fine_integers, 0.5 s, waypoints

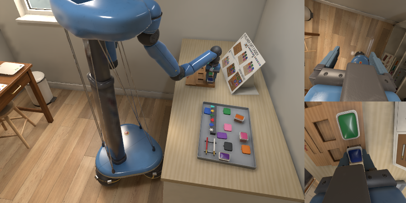R 585 -298 887, 0 0 -100, 64 -77 0, 42. L 245 497 962, 14 25 -96, 70 -71 -8, 94. Base. Camera -569 -1019 1840, 48 57 -67, 76 -65 -1
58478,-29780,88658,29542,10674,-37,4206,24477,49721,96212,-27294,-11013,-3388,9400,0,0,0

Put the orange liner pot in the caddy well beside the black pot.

58510,-29798,88636,29541,10673,-31,5206,24479,49711,96215,-27296,-11013,-3383,9400,-10,-10,-2
